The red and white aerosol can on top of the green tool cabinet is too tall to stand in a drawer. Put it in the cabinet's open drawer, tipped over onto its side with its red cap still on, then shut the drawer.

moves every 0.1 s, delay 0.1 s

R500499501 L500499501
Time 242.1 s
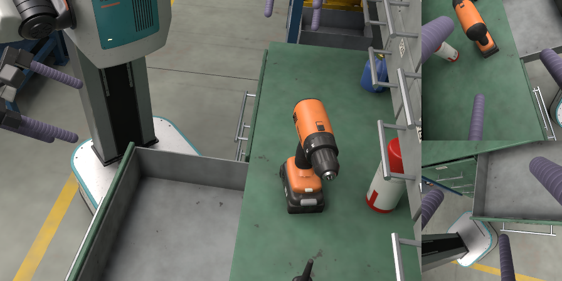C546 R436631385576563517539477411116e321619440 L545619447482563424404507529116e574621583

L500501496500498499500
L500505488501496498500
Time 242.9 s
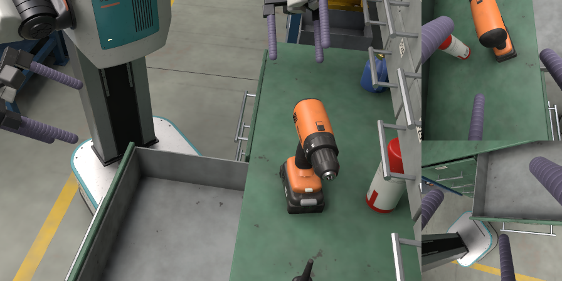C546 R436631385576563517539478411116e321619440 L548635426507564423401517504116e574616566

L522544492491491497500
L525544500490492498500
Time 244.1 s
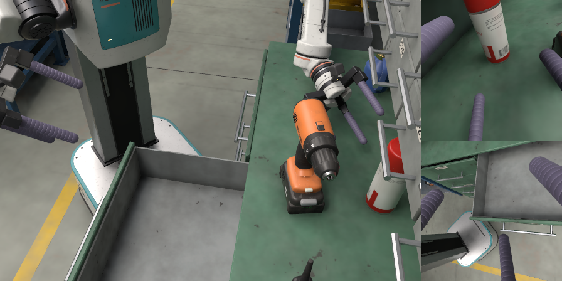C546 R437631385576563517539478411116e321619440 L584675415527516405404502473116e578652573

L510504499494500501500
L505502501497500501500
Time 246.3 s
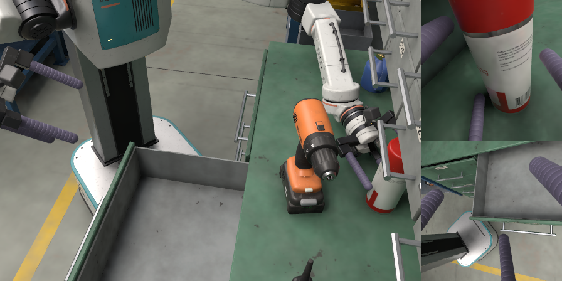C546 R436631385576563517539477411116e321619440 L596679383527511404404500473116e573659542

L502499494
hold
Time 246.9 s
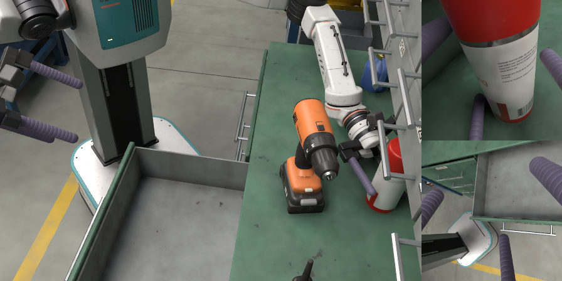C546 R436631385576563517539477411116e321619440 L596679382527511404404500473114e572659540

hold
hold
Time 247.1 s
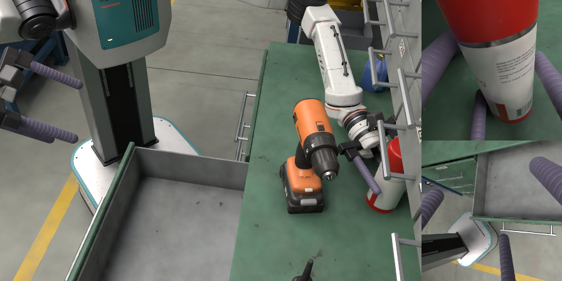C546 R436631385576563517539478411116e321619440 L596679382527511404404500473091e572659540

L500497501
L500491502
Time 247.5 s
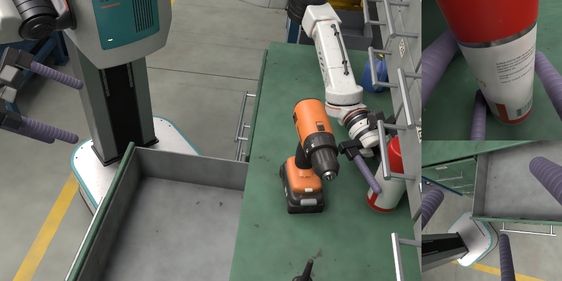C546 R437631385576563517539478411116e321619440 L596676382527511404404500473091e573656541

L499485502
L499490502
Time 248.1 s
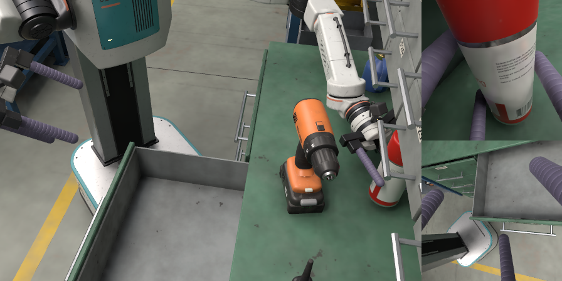C546 R436631385576563517539478411116e321619440 L596673382527511404404500473091e573653541

L491498522503497505500
L485498532505495507500
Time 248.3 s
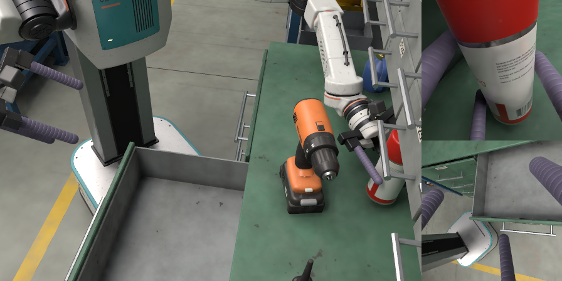C546 R437631385576563517539478411116e321619440 L594673388530515406405496469091e575650545

L481500540506493509500
L476502545508492511500
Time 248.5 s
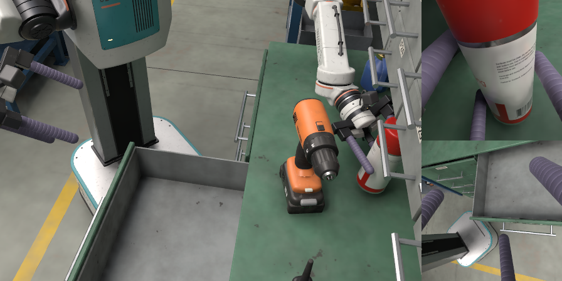C546 R436631385576563517539478411116e321619440 L589673397534522409407491464091e576645551

L473502548509492513500
L469503548509492514500
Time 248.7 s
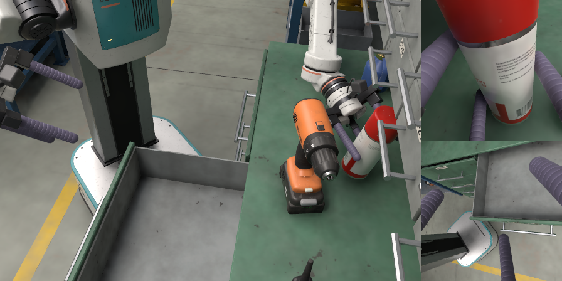C546 R436631385576563517539478411116e321619440 L583674408537532413411485457091e577640558

L466504546510492514500
L462504542510491514500
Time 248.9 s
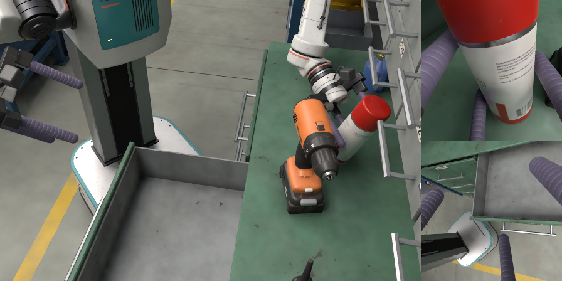C546 R436631385576563517539478411116e321619440 L578675416538540416414481452091e577636564

L457503538510492515500
L452504532510493516500
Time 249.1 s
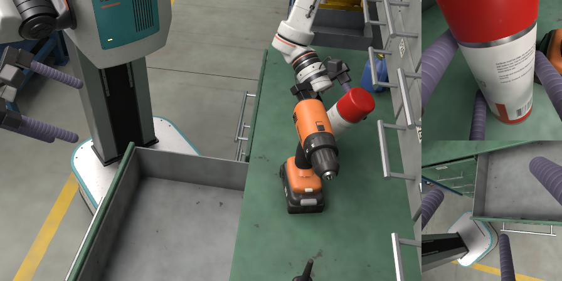C546 R436631385576563517539478411116e321619440 L567676426537552424421475444091e577633567

L449504526510493516500
L446505517510493515500
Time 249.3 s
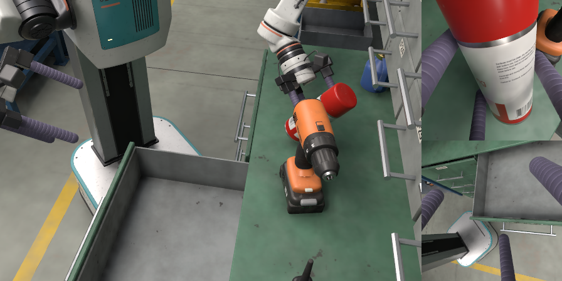C546 R437631385576563517539478411116e321619440 L555677432535562430428470438091e577630565

L443506510510493515500
L442508503510494515500
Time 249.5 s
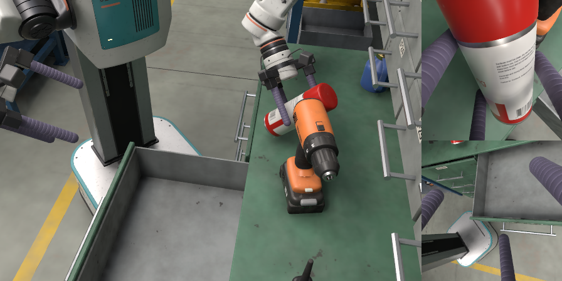C546 R436631385576563517539478411116e321619440 L543679433531571437434468432091e576626559

L443509498510494514500e492492455
L445510491510494513500
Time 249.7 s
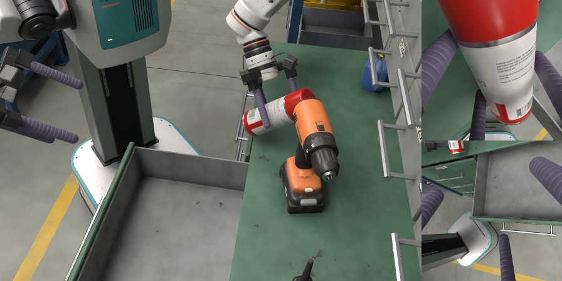C546 R436631385576563517539478411116e321619440 L531682433526579445441468426091e574624549

L447511485510494512500
L450513479509495512500
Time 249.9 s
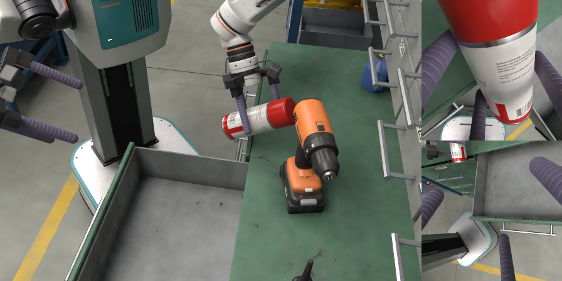C546 R436631385576563517539478411116e321619440 L522684430523584451446469422091e570623537

L453514475509495512500
L456515473510494512500
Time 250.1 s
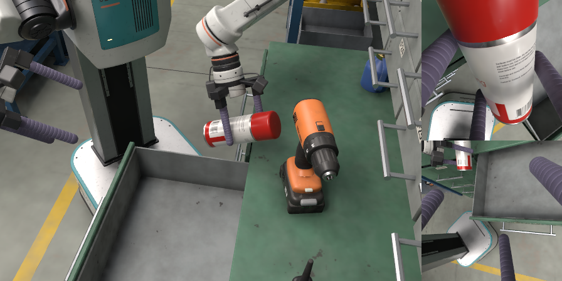C546 R436631385576563517539478411116e321619440 L511687424517589459452471417091e564624525

L457515471509494512500
L459515469509494512500
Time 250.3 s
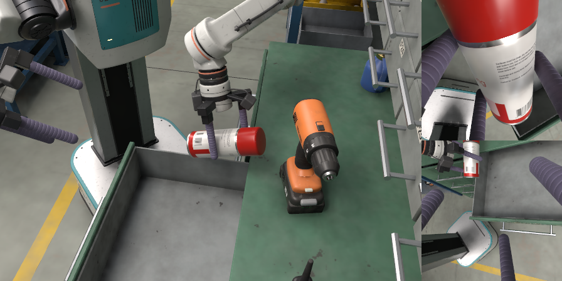C546 R436631385576563517539478411116e321619440 L501691418511594467459474413091e558626514

L461515468509493512500
L463515468509493512500
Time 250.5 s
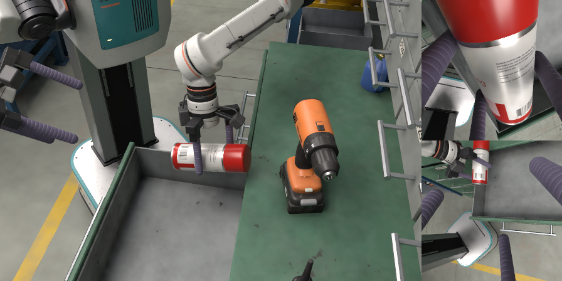C546 R436631385576563517539478411116e321619440 L490696409502597478468480408091e550629504

L467515470508494512500
L474515474506495510500
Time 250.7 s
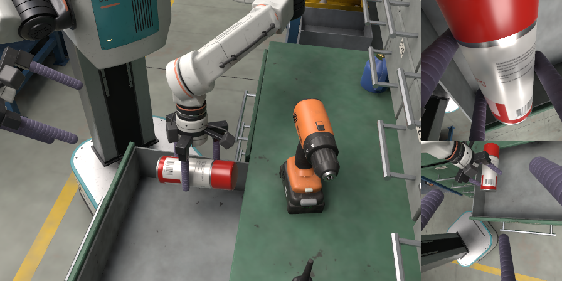C546 R436631384576563517539478411116e321619440 L482700403494599485473484405091e542633497

L480518480505496507500
L486529486503496505500
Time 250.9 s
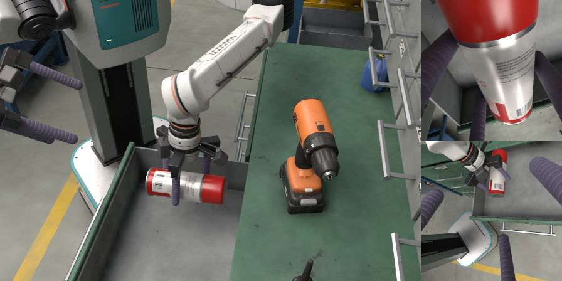C546 R436631385576563517539478411116e321619440 L478705399490599489477487404091e536637492

L491541490502497504500
L496546494501499503500
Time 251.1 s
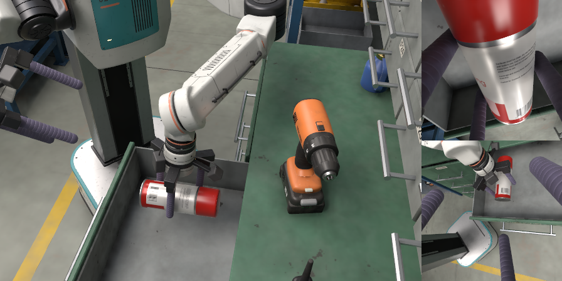C546 R436631385576563517539477411116e321619440 L476715397487599491479489403091e532643489

L499544498
L501535500499500500500
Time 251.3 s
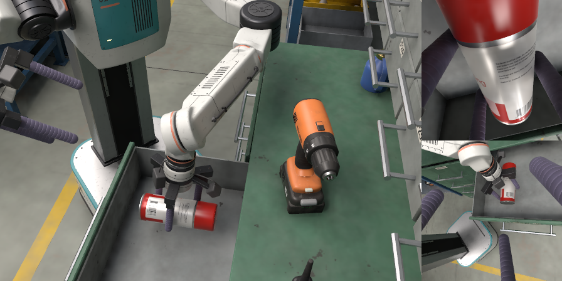C546 R436631385576563517539478411116e321619440 L475725396487599491479489403091e530649488

L502525501
L502518502
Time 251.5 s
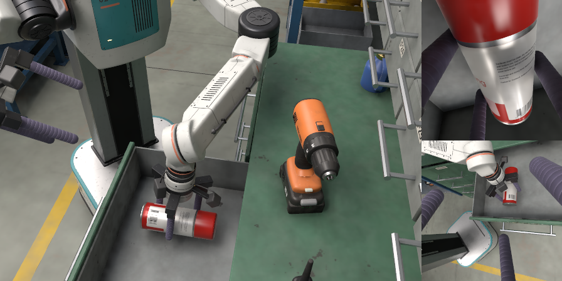C546 R436631385576563517539478411116e321619440 L475730396487599491479488403091e530653488

L501513502
L501506501
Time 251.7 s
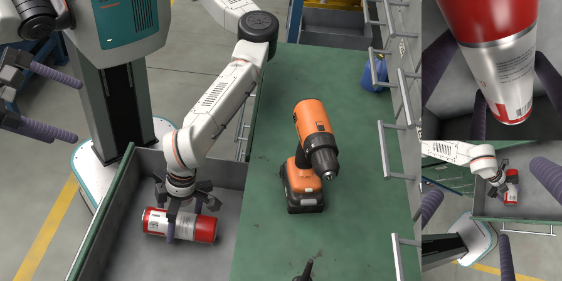C546 R436631385576563517539477411116e321619440 L475732396487599491479488403092e530654488

hold
hold
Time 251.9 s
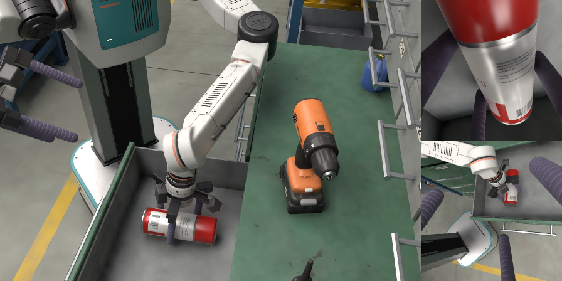C546 R436631385576563517539477411116e321619440 L475732396487599490479488403092e530655488

L500499501500500500500
hold
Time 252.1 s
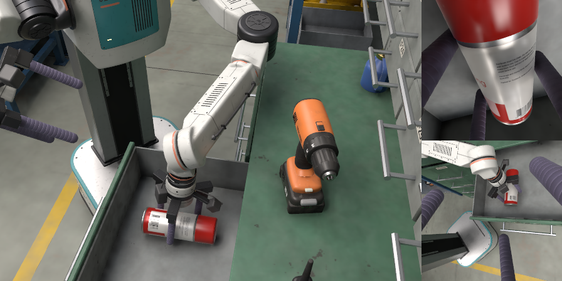C546 R436631385576563517539478411116e321619440 L475732396487599490479488403091e530654488

hold
hold
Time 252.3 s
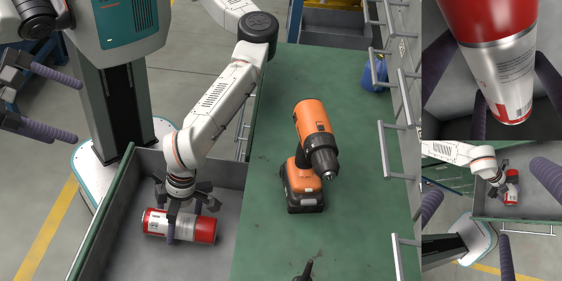C546 R436631385576563517539478411116e321619440 L475732396487599490479488403091e530654488

L500498501
hold
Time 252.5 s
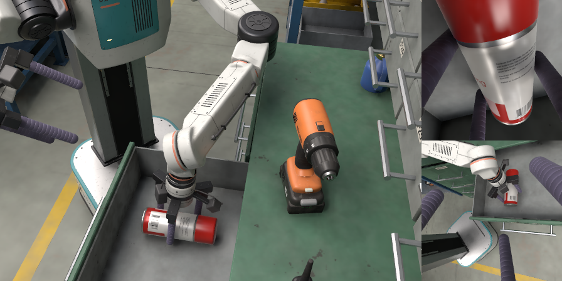C546 R436631385576563517539478411116e321619440 L475732396487599490479488403091e530654488

hold
hold
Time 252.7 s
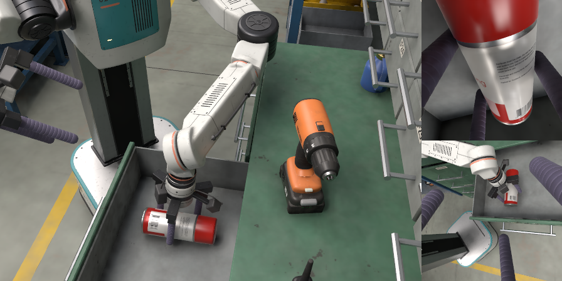C546 R436631385576563517539478411116e321619440 L475732396487599491479488403091e530654488

L500498502500500500524
hold
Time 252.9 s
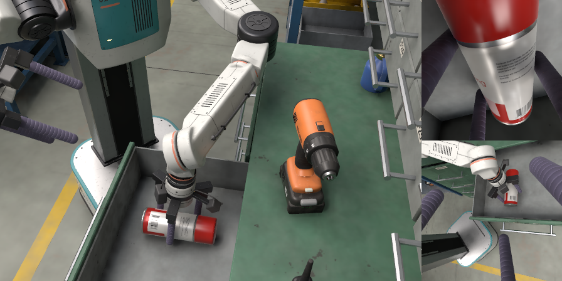C546 R436631385576563517539478411116e321619440 L475732396487599491479488403091e530654488

L500499501
hold
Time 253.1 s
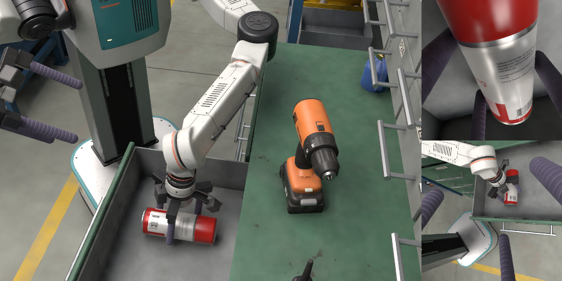C546 R436631385576563517539477411116e321619440 L475731396487599491479488403115e530654488

hold
L501493502
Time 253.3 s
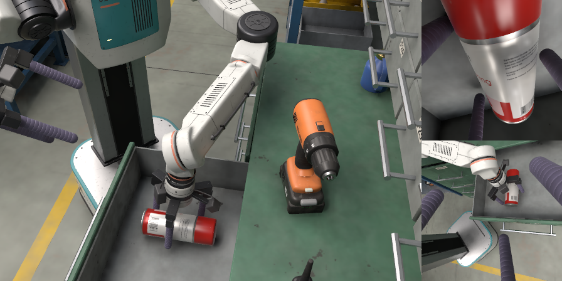C546 R436631385576563517539477411116e321619440 L475731396487599491479488403115e529654488

L501484502
L500472502
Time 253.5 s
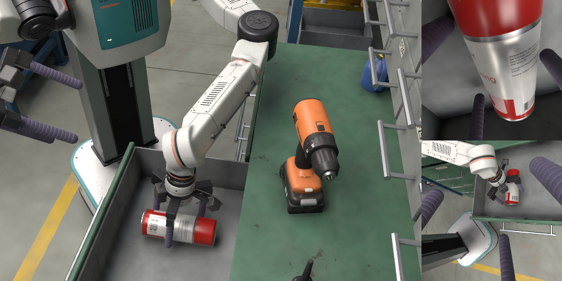C546 R436631385576563517539478411116e321619440 L475728396487599490479488403116e530652488

L499463503
L497461502499499500500
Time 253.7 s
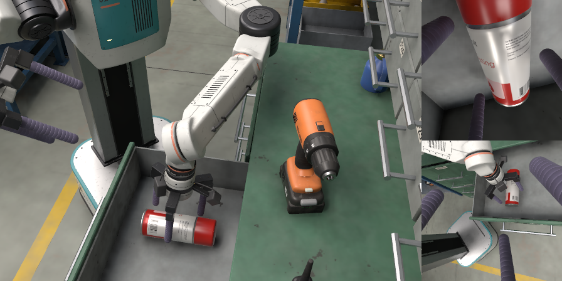C546 R436631385576563517539478411116e321619440 L475718396487599490480488403116e531648489

L494466502498498501500
L487469503498495502500
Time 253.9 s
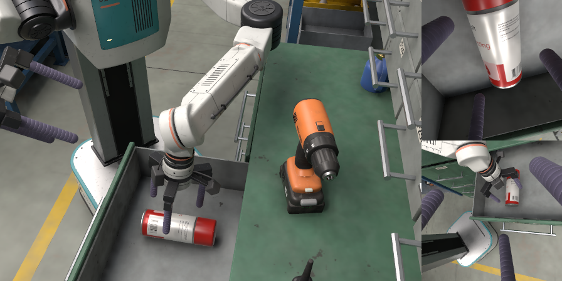C546 R436631385576563517539478411116e321619440 L473711397486598488482486403116e532644489

L479468505497492503500
L470467507496490504500
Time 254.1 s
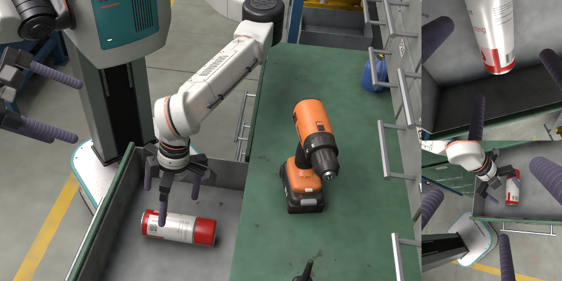C546 R436631385576563517539478411116e321619440 L468704398485598485489483402116e533642489

L463467508495489505500
L456470509495489504500
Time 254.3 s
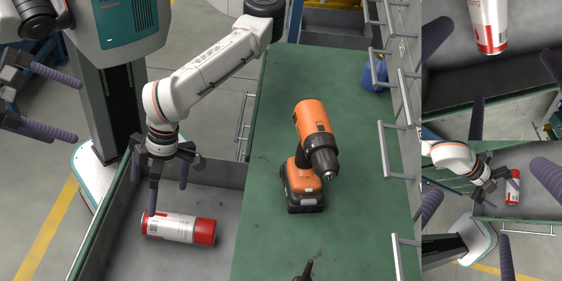C546 R436631385576563517539478411116e321619440 L459697400483596480499479402116e533640489

L453475511496489504500
L450481512496490504500
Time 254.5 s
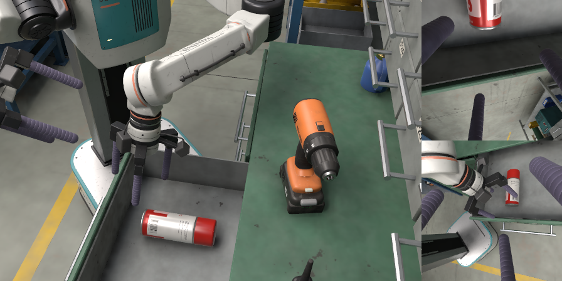C546 R436631385576563517539478411116e321619440 L448692402482595475508476403116e530638488

L449487512496491503500
L450494511497490502500
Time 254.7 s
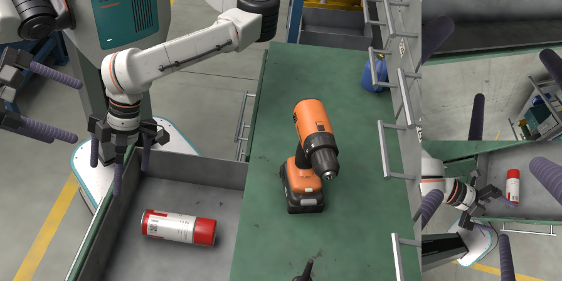C546 R436631385576563517539478411116e321619440 L437690405482594471515474405116e526638486

L452501510497489502500
L460511506496490502500
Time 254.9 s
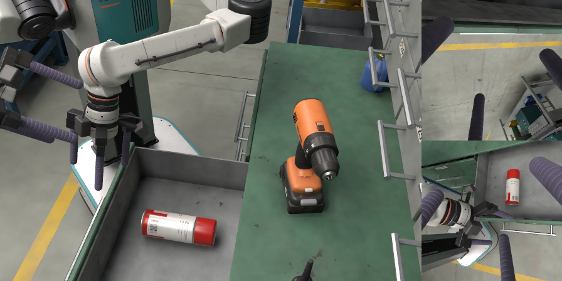C546 R436631385576563517539478411116e321619440 L429691406483594469522473406116e520638483

L472520502496491502500
L486523499496492501500
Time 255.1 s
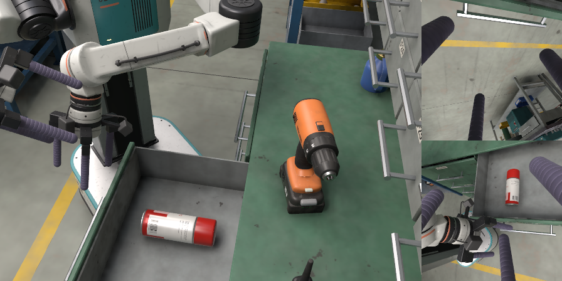C546 R436631385576563517539478411116e321619440 L421697407485592464530470410116e516641481

L497522497497494500500
L507517496498497500500
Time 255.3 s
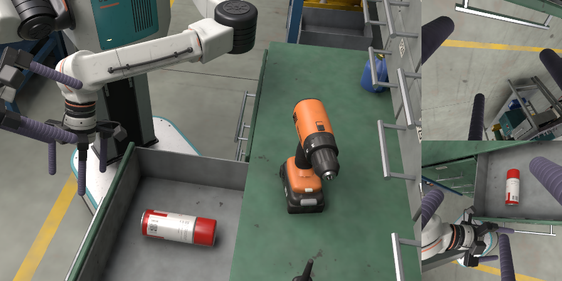C546 R436631385576563517539478411116e321619440 L421700406486592462533468411116e514643481

L517511496
L524505496
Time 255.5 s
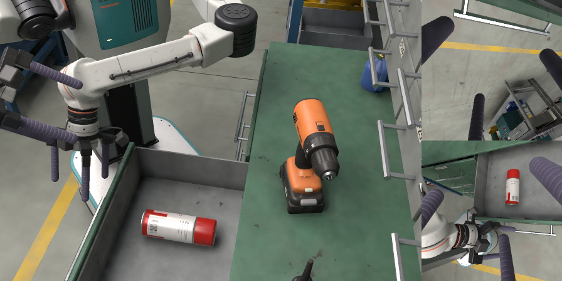C546 R436631385576563517539478411116e321619440 L424703405487591461534468412116e516645482

L528503496500500499500
L535502495499500498500
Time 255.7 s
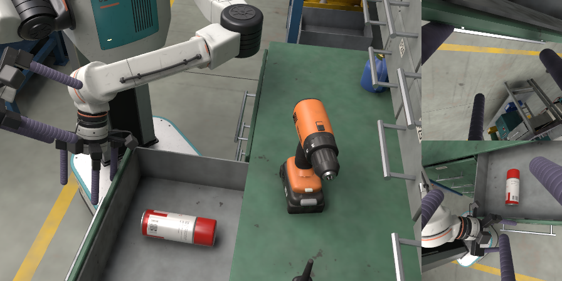C546 R436631385576563517539477411116e321619440 L429704404487591461534468412115e520646483

L547502493499500496500
L554502491499500496500
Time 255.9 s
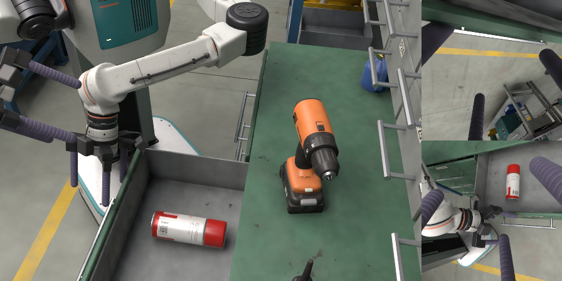C546 R436631385576563517539477411116e321619440 L439704402489591461533466412115e525645485

R501499502 L558502491499500496500
L559501491499501495500
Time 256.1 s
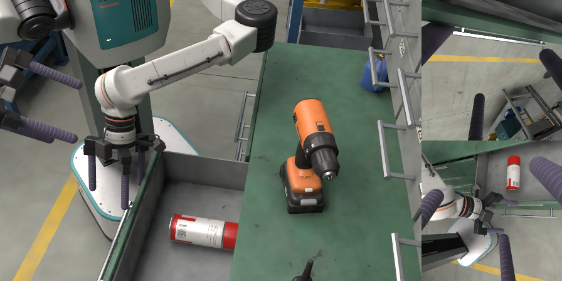C546 R436631385576563517539478411116e321619440 L454705399493591460532464413115e531645488

L558501491500501495500
L558501490500500495500
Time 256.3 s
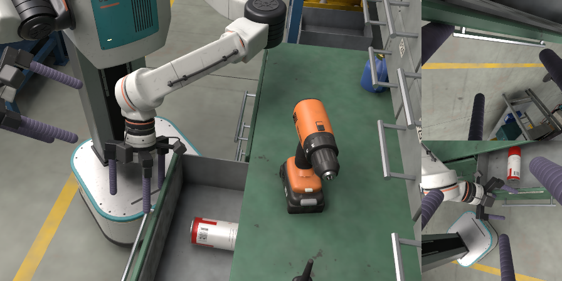C546 R436631385576563517539477411116e321619440 L466705396496591460531463412115e536644491

L558501491499500495500
R501499501 L556500491499500495500
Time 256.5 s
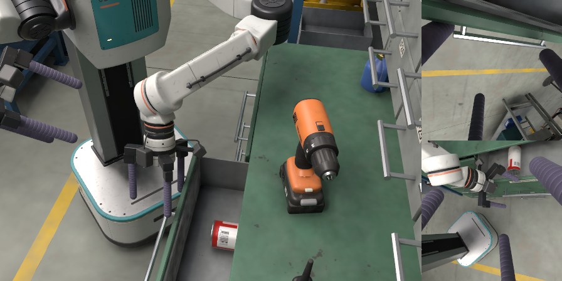C546 R436631385576563517539477411116e321619440 L477706393499591459530461413115e541644495

L552500492500500495500
L543500494500500495500
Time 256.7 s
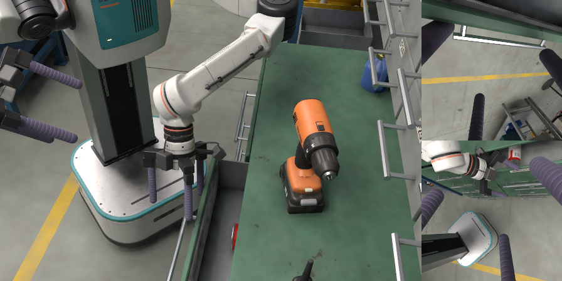C546 R436631385576563517539478411116e321619440 L488706391502591459529460413115e544643497

L533500496
L524499497500500497500
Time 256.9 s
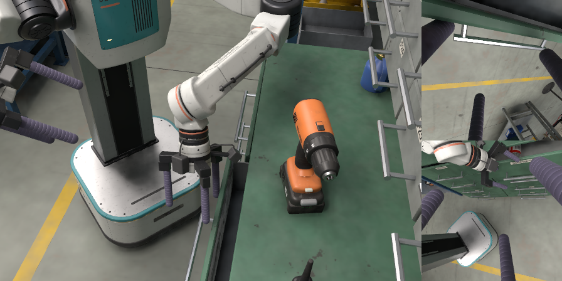C546 R436631385576563517539478411116e321619440 L493706390503591459528460413115e545643498

L519499498
L516499499500501498500
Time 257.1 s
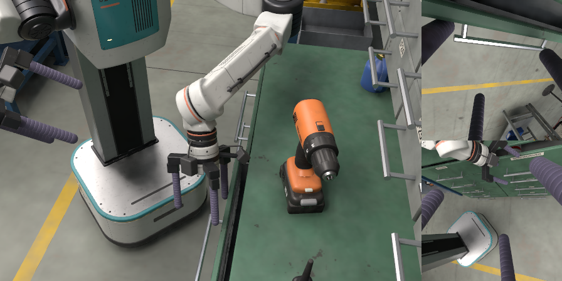C546 R436631385576563517539478411116e321619440 L496706389504591459528459413115e546643499

L515499499
L510498500500500499500
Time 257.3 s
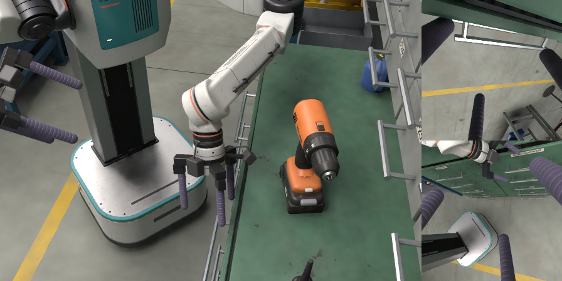C546 R436631385576563517539478411116e321619440 L500706389505591459527459413116e547643500

hold
hold
